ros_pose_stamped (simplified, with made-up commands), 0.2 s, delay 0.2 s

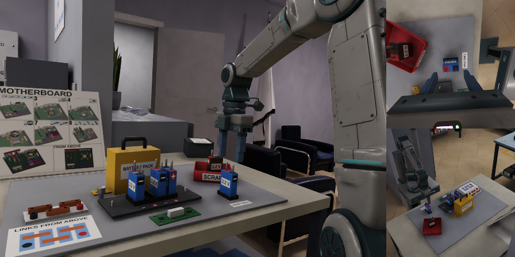R 488 -100 131, 0 0 -100, -100 -3 0, 64. Base. Camera -85 383 289, 85 -52 -12, -52 -85 6
pose: {position: {x: 0.4883, y: -0.1001, z: 0.1314}, orientation: {x: -0.716, y: 0.698, z: -0.002, w: 0.000}}
gripper: {position: 0.0636}
base: {forward: 0.0000, left: 0.0000, turn_left: 0.000}

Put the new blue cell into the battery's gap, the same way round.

pose: {position: {x: 0.4885, y: -0.0999, z: 0.1039}, orientation: {x: -0.717, y: 0.697, z: -0.002, w: 0.000}}
